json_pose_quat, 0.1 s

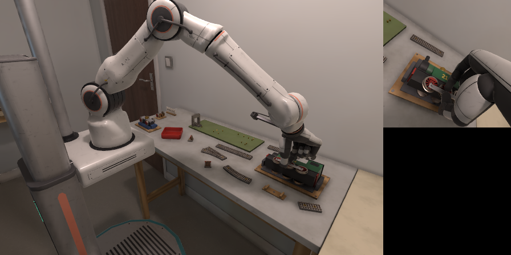R 475 -543 925, 1 0 -100, 99 -15 1, 0, tips 24 52 155, 26 77 158, 10 64 89, -14 61 80, -31 60 72. Camera -232 -722 1376, 65 63 -42, 69 -72 -2
{"arm": {"position": [0.475, -0.543, 0.925], "rotation": [0.005, 0.758, 0.653, 0.002], "gripper": 0.000, "thumb": [0.024, 0.052, 0.155], "index": [0.026, 0.077, 0.158], "middle": [0.010, 0.064, 0.089], "ring": [-0.014, 0.061, 0.080], "little": [-0.031, 0.060, 0.072]}}

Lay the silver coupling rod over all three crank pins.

{"arm": {"position": [0.476, -0.543, 0.927], "thumb": [0.024, 0.050, 0.155], "index": [0.026, 0.079, 0.158]}}
